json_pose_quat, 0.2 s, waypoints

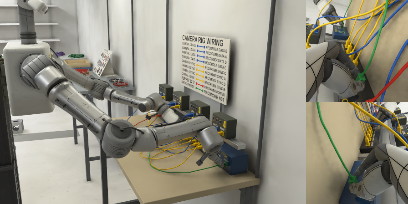R 761 -406 44, 63 0 -77, 3 100 3, 4, tips 16 36 134, 17 64 135, 7 49 67, -11 47 60. L 767 -32 44, 64 -4 -77, 2 100 -3, 3, tips 16 -37 133, 17 -64 135, 7 -49 67, -11 -46 60. Base. Camera 57 -1441 652, 35 90 -27, 93 -36 0
{"right": {"position": [0.761, -0.406, 0.044], "rotation": [0.336, 0.021, 0.941, 0.007], "gripper": 0.004, "thumb": [0.016, 0.036, 0.134], "index": [0.017, 0.064, 0.135], "middle": [0.007, 0.049, 0.067], "ring": [-0.011, 0.047, 0.060]}, "left": {"position": [0.767, -0.032, 0.044], "rotation": [0.341, 0.005, 0.940, -0.019], "gripper": 0.003, "thumb": [0.016, -0.037, 0.133], "index": [0.017, -0.064, 0.135], "middle": [0.007, -0.049, 0.067], "ring": [-0.011, -0.046, 0.060]}, "base": [0.000, 0.000, 0.000]}

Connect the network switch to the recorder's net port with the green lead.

{"right": {"position": [0.771, -0.407, 0.043], "rotation": [0.337, 0.021, 0.941, 0.006], "gripper": 0.000, "thumb": [0.019, 0.072, 0.117], "index": [0.024, 0.028, 0.116], "middle": [0.007, 0.049, 0.066]}, "left": {"position": [0.776, -0.032, 0.042], "rotation": [0.341, 0.004, 0.940, -0.019], "gripper": 0.000, "thumb": [0.020, -0.071, 0.117], "index": [0.024, -0.029, 0.117], "middle": [0.007, -0.048, 0.068], "ring": [-0.011, -0.045, 0.061]}}
